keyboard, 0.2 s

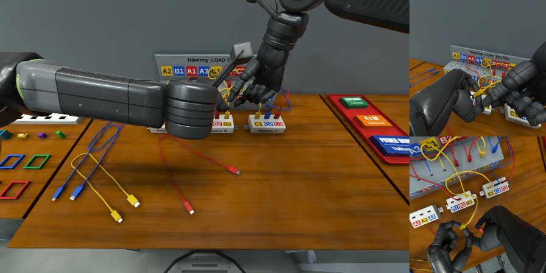R 78 232 318, -66 68 -31, 56 72 41, 11, tips 15 28 124, 15 64 125, 6 44 74, -10 40 66, -22 39 59. L 45 259 343, 55 72 42, 51 10 -86, 3, tips 18 -33 107, 18 -57 108, 7 -45 63, -10 -43 56, -22 -42 51. Base. Head 0 36. Camera 423, 0 76 64, 100 0 0

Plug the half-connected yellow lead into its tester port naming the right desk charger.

R> a7 f2 w8 l1 x3 thumb 0 3 -1 index 1 -3 -1 L> x3
